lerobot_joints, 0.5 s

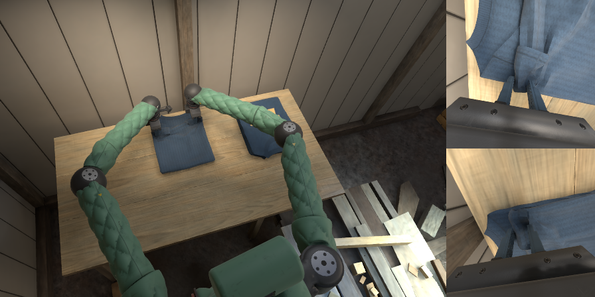R joints 87 21 -96 61 -90 81 -47, 1007 -119 48, 0 0 -100, -100 6 0, 28. L joints 94 19 -111 62 102 -74 -51, 995 88 48, 0 0 -100, -100 5 0, 28. Torso joints 625. Base. Camera 11 166 1430, 48 -23 -85, -35 -94 5
{"right_j1.pos": 86.6, "right_j2.pos": 21.3, "right_j3.pos": -96.3, "right_j4.pos": 60.7, "right_j5.pos": -89.7, "right_j6.pos": 81.1, "right_j7.pos": -47.1, "right_grip.pos": 26, "left_j1.pos": 93.7, "left_j2.pos": 18.5, "left_j3.pos": -110.8, "left_j4.pos": 62.4, "left_j5.pos": 101.9, "left_j6.pos": -73.7, "left_j7.pos": -51.1, "left_grip.pos": 26, "t1.pos": 625.2, "forward.pos": 0.0, "left.pos": 0.0, "turn_left.pos": 0.0}

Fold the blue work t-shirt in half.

{"right_j1.pos": 89.6, "right_j2.pos": 25.4, "right_j3.pos": -98.2, "right_j4.pos": 70.7, "right_j5.pos": -93.8, "right_j6.pos": 76.1, "right_j7.pos": -40.3, "right_grip.pos": 22, "left_j1.pos": 97.1, "left_j2.pos": 22.4, "left_j3.pos": -111.6, "left_j4.pos": 71.9, "left_j5.pos": 96.5, "left_j6.pos": -68.3, "left_j7.pos": -44.4, "left_grip.pos": 22, "t1.pos": 625.5, "forward.pos": 0.0, "left.pos": 0.0, "turn_left.pos": 0.0}
